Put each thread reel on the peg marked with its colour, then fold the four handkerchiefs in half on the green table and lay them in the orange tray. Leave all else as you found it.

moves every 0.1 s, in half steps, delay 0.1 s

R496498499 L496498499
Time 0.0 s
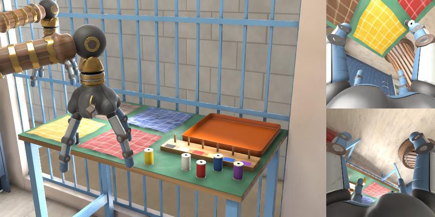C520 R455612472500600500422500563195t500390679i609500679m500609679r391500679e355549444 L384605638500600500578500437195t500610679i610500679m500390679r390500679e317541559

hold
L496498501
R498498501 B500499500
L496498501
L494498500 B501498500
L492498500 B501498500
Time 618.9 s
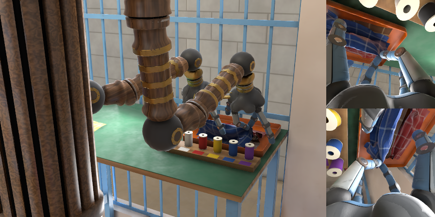C520 R579642581519593533582466547000t500490676i615500677m500509676r384500677e497603483 L538643605519593532418534453000t500511674i621500675m500491672r385500677e441590520

R506516515495500504500e500492546 L507516517495500504500
R508516514492500502500 L508516514495500504500
R506516515492500502500 L508514514495500504500
R506514513493502504500 L506514515495500504500
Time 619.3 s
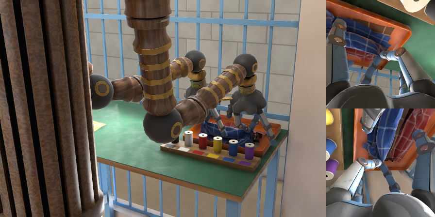C520 R581647584516595527583472549000t500490676i615500677m500509676r384500677e497602492 L540648609516595528417528451000t500511674i621500675m500491672r385500677e447586523

R506512515495500504500 L506512513493500504500
R506510515495500504500 L506512513493500504500
R506510513493500504500 L506510513492500502500
R506508513493500504500 L506510513492500502500
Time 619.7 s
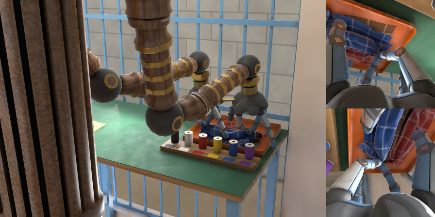C520 R583649587513596523583477550000t500490676i615500677m500509676r384500677e499600500 L542650611513596523417523450000t500511674i621500675m500491672r385500677e453583527

R505508511492500502500 L504510514495500504500
R505508511492500502500 L505508511495500504500
R506508513493500504500 L505508511493500504500
R506510513493500504500 L506508513493500504500
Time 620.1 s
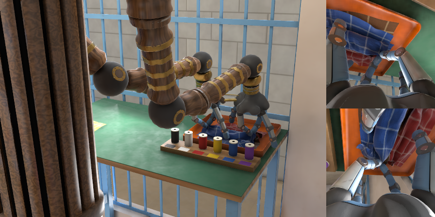C520 R585652590510598518584482551000t500490676i615500677m500509676r384500677e501597508 L544653614510598518416518449000t500511674i621500675m500491672r385500677e459578532

R506510513493500504500 L506510513493500504500
R506508513493500504500 L505508511493500504500
R505506509494500502500 L503506512495500504500
R502504508496500501500 L503504510496500501500
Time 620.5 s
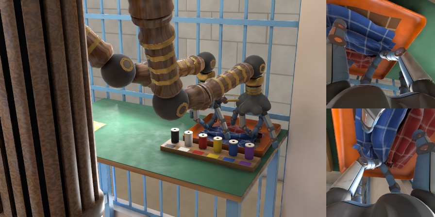C520 R586655593507599512584487552000t500490676i615500677m500509676r384500677e503594514 L545655617507599512416512448000t500511674i621500675m500491672r385500677e463574538

R502502506496502501500 L501504504496500501500
R499502504 L501502502
R499500502500500500500
hold
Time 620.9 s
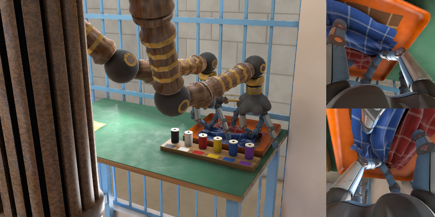C520 R587656594506599511585489552000t500490676i615500677m500509676r384500677e504592517 L546656618506599511415511448000t500511674i621500675m500491672r385500677e465572541

hold
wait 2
Rt500516488i503500499m500475481r497500498 Lt500488491i502500498m500518487r497500499
R498496499t500502495i515500493m500492492r485500492 Lt500500498i512500493m500503497r486500493
Rt500486501i521500487m500513501r476500485 L498496501t500514503i520500487m500486504r479500488
